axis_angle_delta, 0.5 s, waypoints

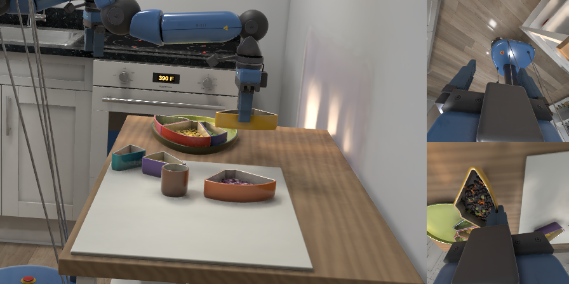R 478 -469 106, 0 0 -100, -34 -94 0, 4. L 300 235 155, 0 0 -100, 0 -100 0, 94. Base. Camera -347 -1961 505, 43 86 -27, 90 -43 8

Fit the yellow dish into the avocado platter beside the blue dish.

right position: 2.9 8.1 0.1; rotation: 0.01 -0.01 1.00 36.3; gripper: 0.0
left position: 0.0 0.0 0.0
base: 0.0 0.0 0.0
